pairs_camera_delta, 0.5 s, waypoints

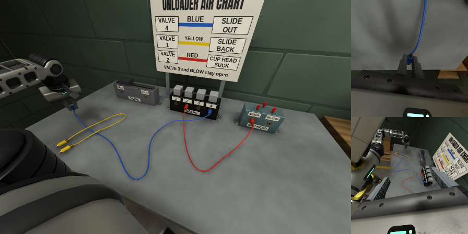R 255 -135 14, -76 6 64, 28 -87 41, 110. L -464 -46 554, -26 57 78, -68 47 -57, 13. Base. Head 35 39. Camera 387, 0 -77 -63

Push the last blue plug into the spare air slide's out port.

R: position x=+0 y=+0 z=+0 | L: position x=+97 y=-57 z=+58 rotation rx=+0.1 ry=+37.2 rz=+30.5 grip=-13 | base forward=+0 left=+0 turn_left=+0.0
